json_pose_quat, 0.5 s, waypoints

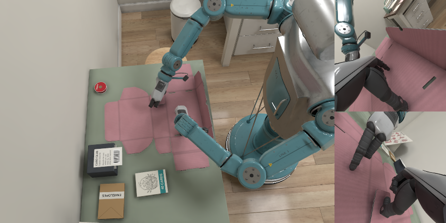R 661 -38 22, 30 12 -94, 46 85 26, 4, tips 16 20 106, 20 33 77, 6 44 74. L 555 49 14, 15 -2 -99, -1 100 -2, 69, tips 17 12 122, 16 -100 125, 6 -44 75. Base. Camera 603 563 1143, 0 -45 -89, -100 8 -4
{"right": {"position": [0.661, -0.038, 0.022], "rotation": [0.133, 0.253, 0.953, 0.099], "gripper": 0.004, "thumb": [0.016, 0.020, 0.106], "index": [0.020, 0.033, 0.077], "middle": [0.006, 0.044, 0.074]}, "left": {"position": [0.555, 0.049, 0.014], "rotation": [0.074, -0.004, 0.997, -0.009], "gripper": 0.069, "thumb": [0.017, 0.012, 0.122], "index": [0.016, -0.100, 0.125], "middle": [0.006, -0.044, 0.075]}, "base": [0.000, 0.000, 0.000]}

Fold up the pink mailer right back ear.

{"right": {"position": [0.663, -0.066, 0.051], "rotation": [0.150, 0.261, 0.938, 0.174], "thumb": [0.016, 0.019, 0.106], "index": [0.020, 0.034, 0.077]}, "left": {"position": [0.553, 0.051, 0.000], "rotation": [0.068, -0.001, 0.998, -0.002], "gripper": 0.054, "thumb": [0.019, 0.007, 0.123], "index": [0.018, -0.091, 0.127], "middle": [0.006, -0.043, 0.075]}}
